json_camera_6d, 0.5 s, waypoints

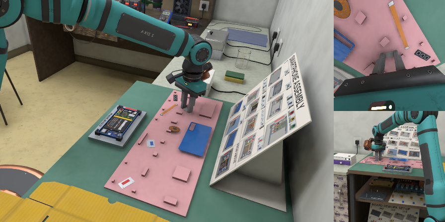R 75 -14 949, -9 83 55, -64 -47 60, 25. Camera 523, 9 -83 -55
{"arm": {"position": [0.075, -0.014, 0.949], "rotation": [-0.760, 0.302, -0.575, -0.644, -0.470, 0.604], "gripper": 0.025}}

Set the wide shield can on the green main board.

{"arm": {"position": [0.075, -0.013, 0.950], "rotation": [-0.759, 0.303, -0.576, -0.645, -0.469, 0.603], "gripper": 0.017}}
